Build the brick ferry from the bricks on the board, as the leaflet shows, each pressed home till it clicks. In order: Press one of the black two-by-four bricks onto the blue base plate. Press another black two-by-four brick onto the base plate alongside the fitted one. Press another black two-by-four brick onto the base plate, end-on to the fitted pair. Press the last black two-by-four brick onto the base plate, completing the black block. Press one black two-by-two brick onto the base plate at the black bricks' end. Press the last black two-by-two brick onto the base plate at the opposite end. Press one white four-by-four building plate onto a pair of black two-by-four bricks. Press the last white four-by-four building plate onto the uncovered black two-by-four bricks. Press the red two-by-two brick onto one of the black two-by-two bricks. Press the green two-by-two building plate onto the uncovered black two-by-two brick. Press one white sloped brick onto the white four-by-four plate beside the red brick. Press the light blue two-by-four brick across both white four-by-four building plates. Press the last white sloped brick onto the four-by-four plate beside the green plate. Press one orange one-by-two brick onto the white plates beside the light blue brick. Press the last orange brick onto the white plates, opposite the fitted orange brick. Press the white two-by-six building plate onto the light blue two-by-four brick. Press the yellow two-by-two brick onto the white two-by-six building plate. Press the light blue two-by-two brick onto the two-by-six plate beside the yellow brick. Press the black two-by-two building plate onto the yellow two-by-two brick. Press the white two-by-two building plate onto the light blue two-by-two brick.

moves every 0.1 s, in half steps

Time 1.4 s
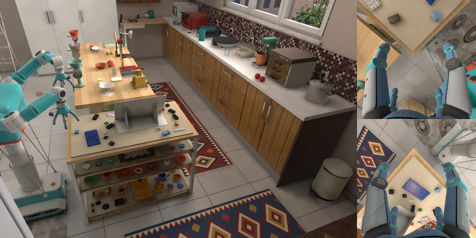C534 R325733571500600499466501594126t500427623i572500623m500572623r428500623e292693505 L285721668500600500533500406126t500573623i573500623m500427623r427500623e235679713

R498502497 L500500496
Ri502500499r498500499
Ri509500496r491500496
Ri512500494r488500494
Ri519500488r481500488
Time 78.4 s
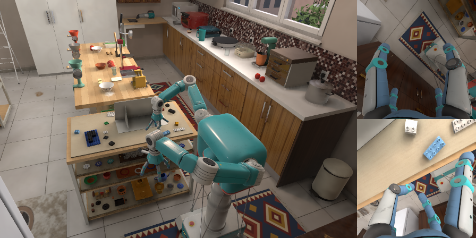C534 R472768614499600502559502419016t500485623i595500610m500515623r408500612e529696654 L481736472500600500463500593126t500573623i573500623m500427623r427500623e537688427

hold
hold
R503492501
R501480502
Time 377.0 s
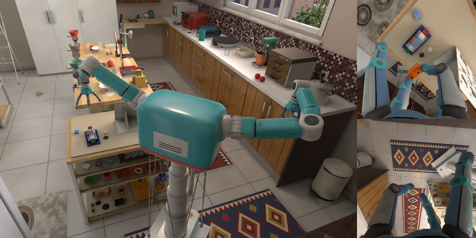C534 R666689532501600500406500534018t500485623i595500610m500516623r404500608e653652462 L351719611498600499458500591025t500518622i576500622m500480622r424500622e387631560

R501502497 L500502504
L502502503
R502502496 L504502502
hold
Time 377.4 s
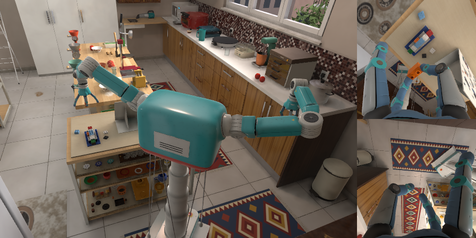C534 R666690535501600500406501533018t500485623i595500610m500516623r404500608e654651465 L350719609498600499456500590025t500518622i576500622m500480622r424500622e385631556

hold
R498502501
hold
hold
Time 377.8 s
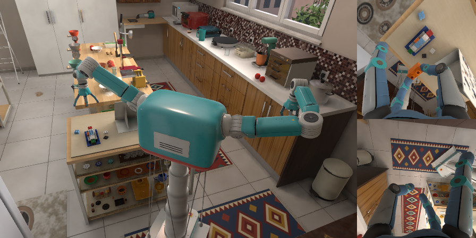C534 R666690535501600500406501533018t500485623i595500610m500516623r404500608e654651465 L350719609498600499456500590025t500518622i576500622m500480622r424500622e385631556

hold
hold
R500504500 L500504500 B500500500
R500510500e500508500 L500510500e504504502
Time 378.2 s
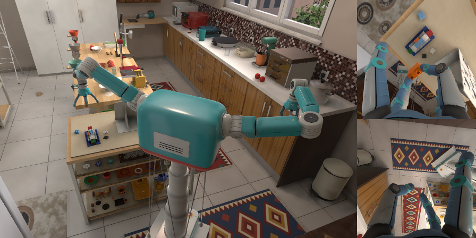C534 R666690535501600500406501533018t500485623i595500610m500516623r404500608e654651465 L349719609498600499456500590025t500518622i576500622m500480622r424500622e385631556

R499522498e500520500 L500522500e505514504
R499532498e500530500 L499532498e505524504
R500540500e500534500 L499540498e506532506
R500548500e500538500 L500548500e504538507
